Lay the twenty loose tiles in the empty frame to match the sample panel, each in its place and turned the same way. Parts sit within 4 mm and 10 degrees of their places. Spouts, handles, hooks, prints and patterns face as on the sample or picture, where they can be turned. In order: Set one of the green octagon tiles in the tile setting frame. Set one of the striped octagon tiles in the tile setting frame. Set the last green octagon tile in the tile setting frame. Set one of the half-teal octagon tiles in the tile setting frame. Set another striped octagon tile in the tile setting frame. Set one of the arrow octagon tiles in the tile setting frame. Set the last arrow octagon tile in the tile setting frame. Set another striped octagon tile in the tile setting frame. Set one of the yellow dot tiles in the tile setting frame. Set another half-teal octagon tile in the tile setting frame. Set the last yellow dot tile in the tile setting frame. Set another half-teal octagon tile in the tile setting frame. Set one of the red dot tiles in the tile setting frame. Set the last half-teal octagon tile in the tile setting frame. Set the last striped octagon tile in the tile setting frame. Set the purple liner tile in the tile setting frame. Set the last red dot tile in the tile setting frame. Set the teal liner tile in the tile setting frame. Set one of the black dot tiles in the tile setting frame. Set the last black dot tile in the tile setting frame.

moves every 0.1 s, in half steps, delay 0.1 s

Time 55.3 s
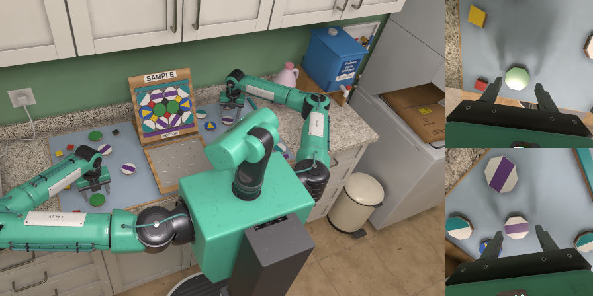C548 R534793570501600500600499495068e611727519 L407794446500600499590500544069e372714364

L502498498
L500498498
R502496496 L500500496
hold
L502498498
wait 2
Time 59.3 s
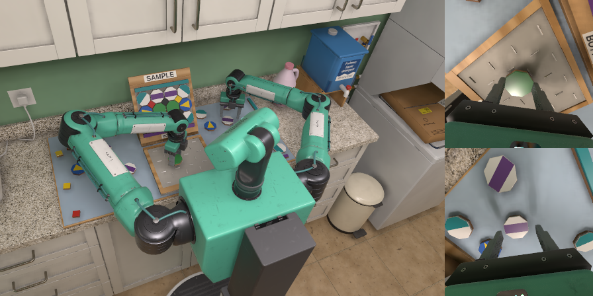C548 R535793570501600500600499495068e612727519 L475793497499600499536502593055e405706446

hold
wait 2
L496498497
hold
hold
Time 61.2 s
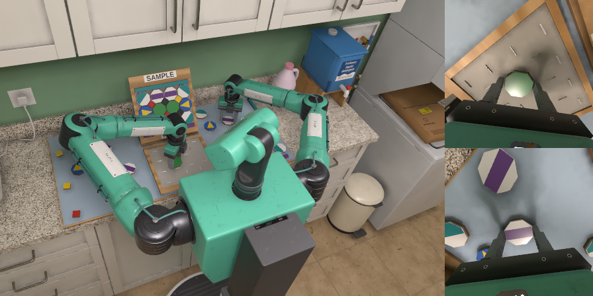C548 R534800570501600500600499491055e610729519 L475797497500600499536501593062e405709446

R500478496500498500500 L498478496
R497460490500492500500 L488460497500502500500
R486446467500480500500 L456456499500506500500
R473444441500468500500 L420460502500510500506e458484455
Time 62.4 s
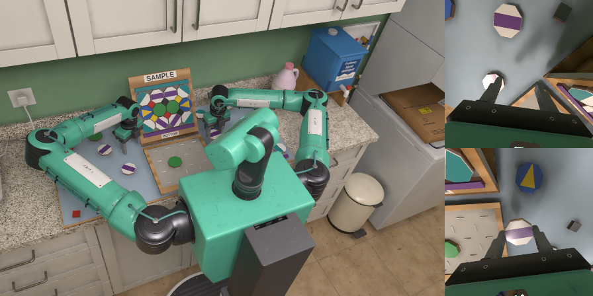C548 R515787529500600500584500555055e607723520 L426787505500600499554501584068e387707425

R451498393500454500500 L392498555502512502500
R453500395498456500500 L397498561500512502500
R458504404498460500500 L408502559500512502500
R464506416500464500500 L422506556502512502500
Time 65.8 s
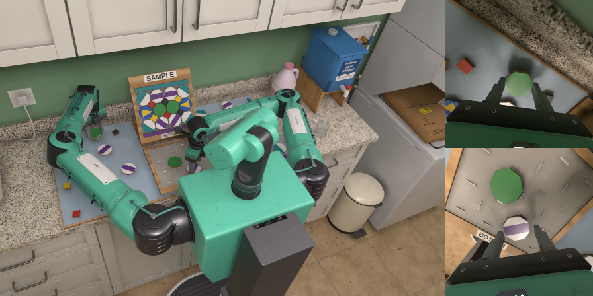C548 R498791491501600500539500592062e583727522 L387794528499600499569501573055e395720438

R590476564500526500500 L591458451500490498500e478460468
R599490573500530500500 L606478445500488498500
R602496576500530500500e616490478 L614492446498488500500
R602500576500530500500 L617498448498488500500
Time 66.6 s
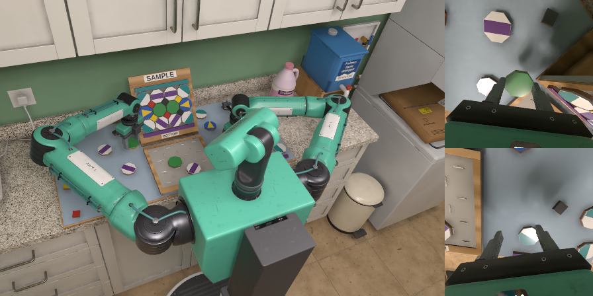C548 R542787524500600499576500565068e633722510 L436787507499600499553501585055e391706430

R598500577502532500500 L620498474500488500500e536494544
R597500573502530500500 L622498479500488498500e544492551
R591502568500526500500 L623498483500488498500
R582506561500524500500 L621500487500488498500
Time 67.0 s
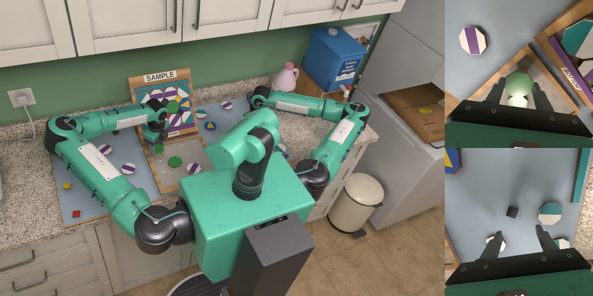C548 R561788539500600500588500548068e645722503 L459787503499600499546501589055e397704438

R564514547502520498500 L610502493500488500500
R546520535502516498500 L596506496500490500500e561502553
R526520519502512500500 L576512497500492498500e551504542
R511516507500506500500 L558516499500494498500
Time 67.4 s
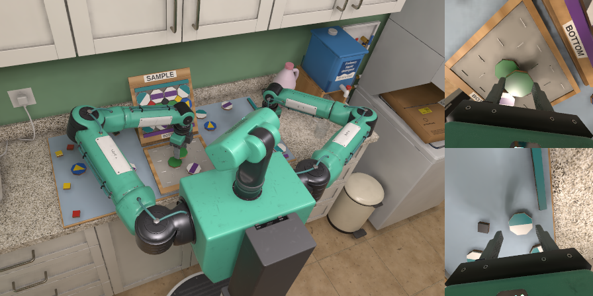C548 R574792549500600500594500534068e651723498 L484789503499600499538501592055e412704452

R502508500 L534518498
R498500498 L516516498502498500500
hold
hold
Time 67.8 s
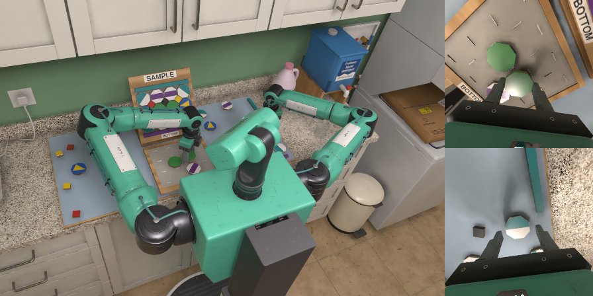C548 R575794549500600499594500534068e651724498 L489793503499600499536501593055e416706455

L500498498
hold
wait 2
R498496496 L496498497
R496496497
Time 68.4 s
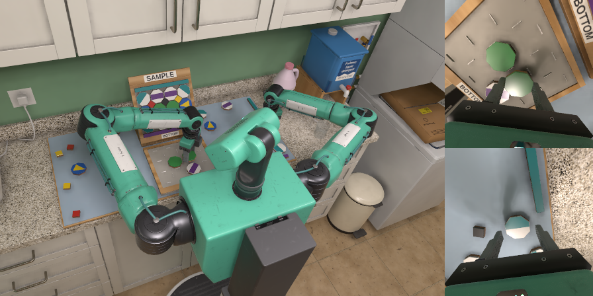C548 R575794549500600499594500534068e651724498 L489793503499600499536501593055e416706455

R496496497 L496498497
hold
hold
hold
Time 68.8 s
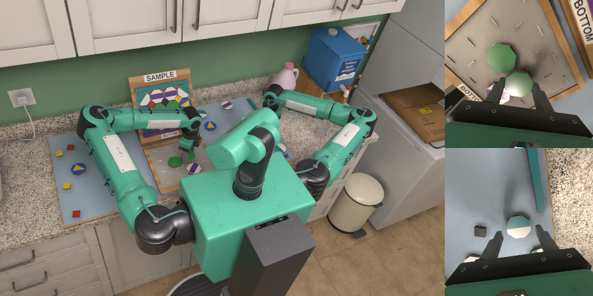C548 R574793549500600499594500534068e651724498 L488793503499600499536501593055e416706454

R500508496502502500500 L500506498
R498518496 L500512498
R498522496500502500500 L500514498
R498520496 L500514498
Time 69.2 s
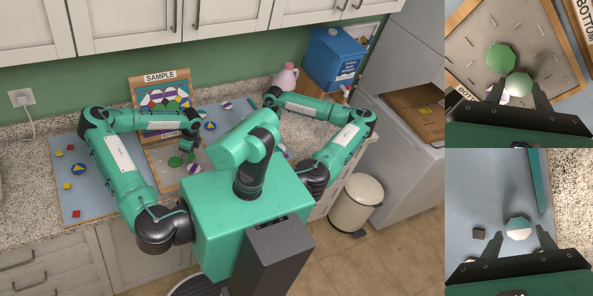C548 R574797549500600500595500532068e650725498 L488795503499600499536501593055e416708455

R500516496 L500510496
R500510498500500500478 L500506496500500500510
R500504498 L498502496500500500507
L498500498
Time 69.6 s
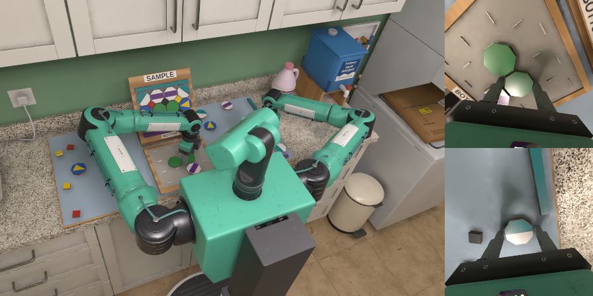C548 R574800549500600500595500532055e650726499 L488797503499600499536501593065e416709455

hold
R500496496 L500496498
R498478496500502500500 L498480496
R491458495500504500500 L491462495
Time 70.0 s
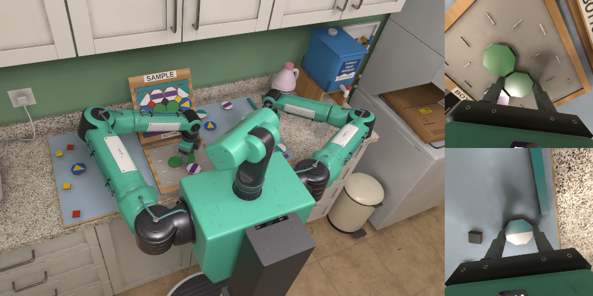C548 R574799549500600499595500532055e650726499 L488797503499600499536501593062e416709455

R464444484502512500500 L464456486500498500500e471474475
R432442474500520500500 L431460478500496500506e451474458
R405460465500526498500 L404474471e435480441
R388480459500528500500 L391488469500496500500
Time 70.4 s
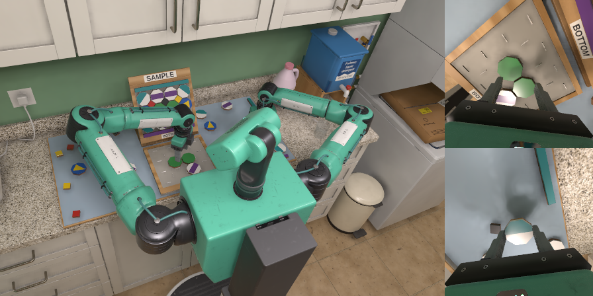C548 R564788546500600500598500521055e647723501 L478788500499600500535501594068e409704449

R382492458500528500500e421500550 L387496467
R384496456500528500500e413498549 L387498465500496500500
R384498456500528500500e407502545 L389498465
R382498456500528502500e398500542 L393498467500498500500
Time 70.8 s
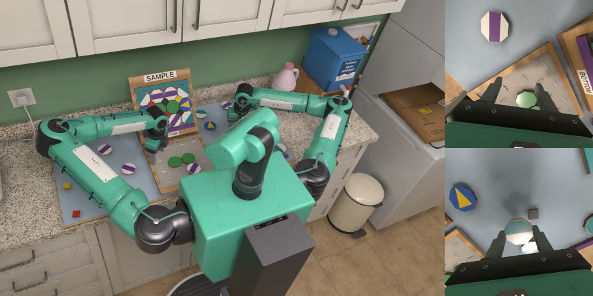C548 R536787536501600500600499497055e625723514 L451787492500600500532500595068e390703428

R382496458500528502500e396502537 L404504471498496500500e475508459
R386496459500528502500e395506529 L416510474e467510446
R396502460500526502500 L435516480e475516457
R409508465500524500500 L452522484500498500500
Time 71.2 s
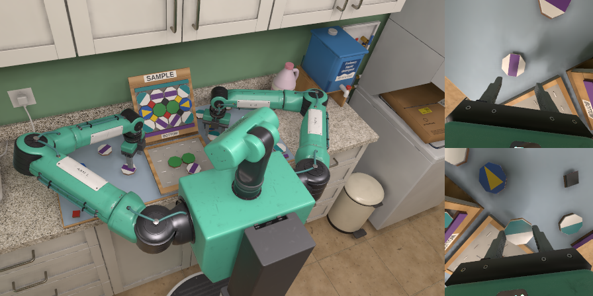C548 R514788528501600500598499479055e608723520 L434789487500600499530501595068e383704418

R426510473500520500500 L473516491
R447518478500514502500 L489516495
R470518487500510502500 L498508498
R487514493
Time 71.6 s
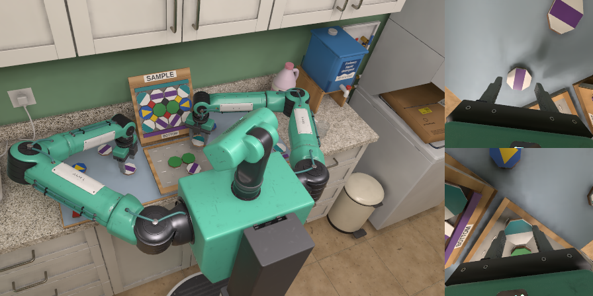C548 R498791523501600500594499466055e592725522 L428793486500600499530501595068e381707413

R498506496500502500500
hold
hold
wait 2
R504500500 L506498499
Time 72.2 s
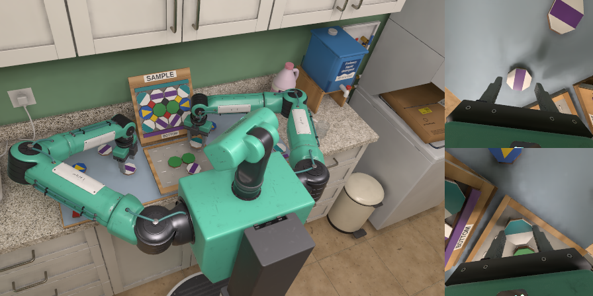C548 R497792522501600500593499464055e589726522 L428793486500600499530501595068e380707413

R506500499
R504498500
hold
hold
R502506498 L502508498
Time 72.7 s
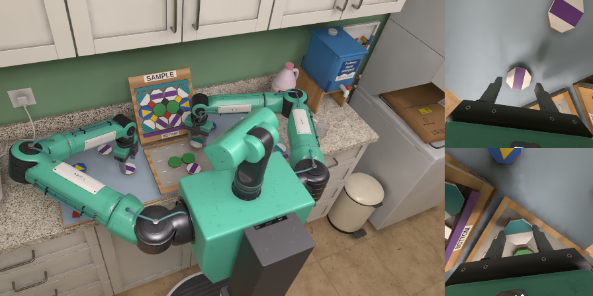C548 R498792522501600500593499464055e590726522 L429793486500600499530501595068e381707413

R502512498 L502518498
R502514500 L502524500
R502514500 L502522500
R502510498 L502516498
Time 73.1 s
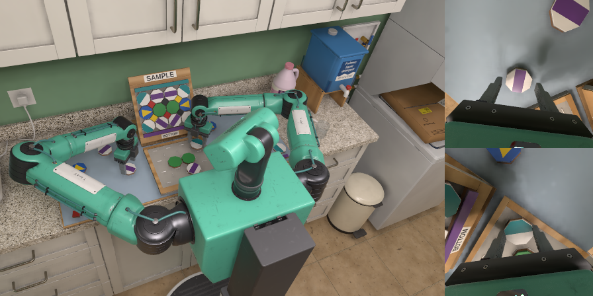C548 R498795523501600500593499464055e590728522 L429798486500600499530501595068e381709414

R502506498502500502510 L502510498502500502478
R502504498500500500507 L502504498
R502500500500500500500 L502500498500500500500
hold
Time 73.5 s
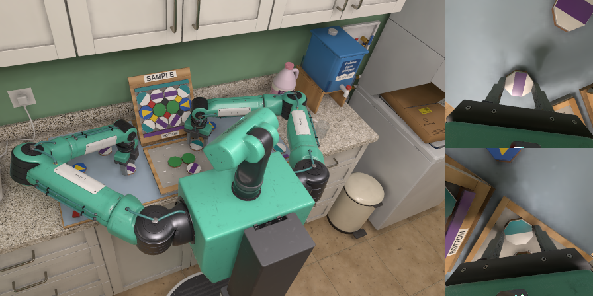C548 R498797522501600500593499464062e590728522 L429800486499600500530501595055e381710414

R502496498 L502496498
R506478499500502500500 L504480498
R513460505500504500500 L510460499e504482503
R541454521500508500500 L538446497500502500500e509468511
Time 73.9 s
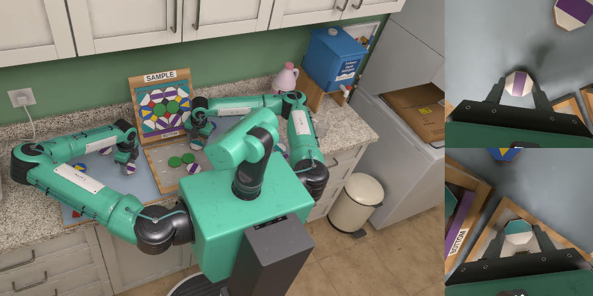C548 R498794523501600500593499463062e591726522 L429797486500600499530501595055e381708414

R568462546500514500506 L570444496500504500500
R578476575500518500500 L600458494
R568490595500518500500 L618478494500504500500
R540502602500518500500 L622494493500504500500e547488575
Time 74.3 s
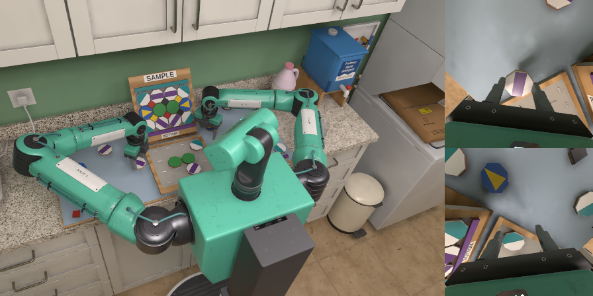C548 R512787535501600500588499453068e604724521 L445787485499600499532501595055e386703423

R511508595500516500500 L618498492500504500500e553488576
R493516577500512500500 L608502491500504500500e555496572
R489520556500510500500 L596508491500504498500e552506564
R490520531502508500500 L578512493
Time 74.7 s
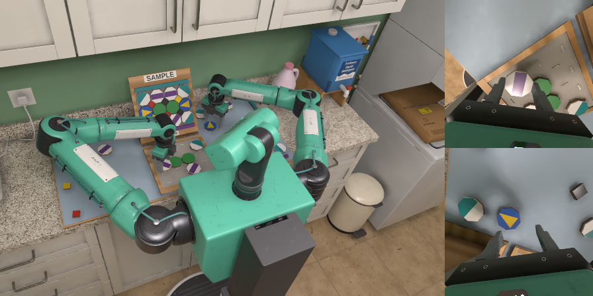C548 R514790555501600499583499444068e599726521 L470788484499600499535501594055e398701438

R493516513 L558516493
R496510502 L536518494500502500500
L518514496
L504508500
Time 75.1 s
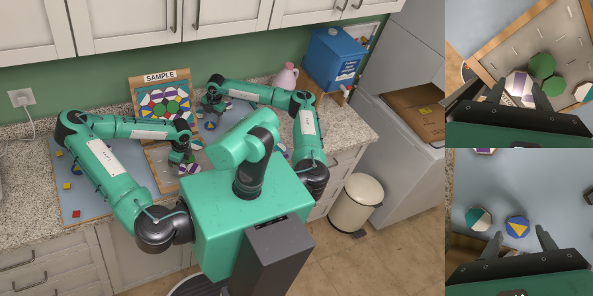C548 R513793558501600500581499442068e598727521 L481792483499600499536501593055e404704445

L500502498
hold
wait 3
R500498496
R498498496 L498498496
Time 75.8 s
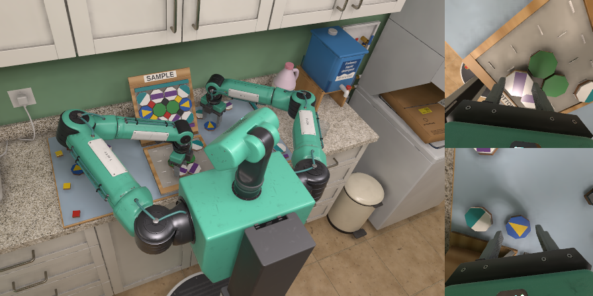C548 R513793558501600500581499442068e598727521 L481792483499600499536501593055e404704445

hold
hold
hold
R500508498500502500500 L500506498
